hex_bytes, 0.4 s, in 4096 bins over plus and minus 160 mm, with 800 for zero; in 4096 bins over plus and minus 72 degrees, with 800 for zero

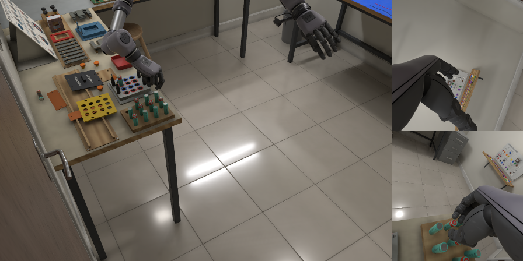R -193 859 1186, 0 100 0, 97 0 -23, 21, tips 15 29 124, 22 65 125, 5 65 125, -11 40 66, -27 38 60. L 404 639 1052, 53 78 -34, 3 39 92, 96, tips 15 12 123, 26 -105 124, 5 -106 125, -16 -106 122, -40 -102 103. Base. Camera 1778, -1 69 73, 100 2 0

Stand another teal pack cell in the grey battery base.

7669478D68068047C6C87800800800800800800800800800800800800800800800800800800800800800000800800800800800800800800800800800800800800800800800800
